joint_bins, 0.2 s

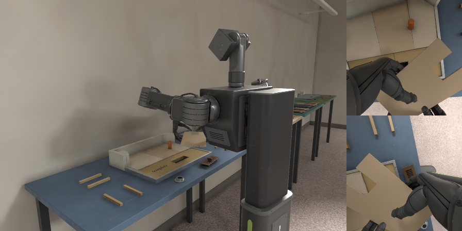R joints 106 63 -118 137 -104 62 34, 407 -166 134, 58 54 -61, -45 -41 -79, 61, tips 13 3 105, 18 76 105, 3 77 106, -10 77 102, -23 78 91. L joints 96 4 -108 71 -62 72 -77, 473 -106 135, -59 -54 -60, -43 -42 80, 62, tips 13 -2 105, 18 -77 105, 3 -77 105, -11 -77 102, -23 -78 91. Torso joints 763. Base. Camera -574 835 527, 76 -62 -19, -63 -78 -2

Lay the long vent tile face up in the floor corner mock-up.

118 86 140 126 117 138 195 194 128 128 128 128 128 128 128 128 128 128 128 128 128 128 128 134 144 119 140 131 130 98 194 128 128 128 128 128 128 128 128 128 128 128 128 128 128 128 128 128 128 128
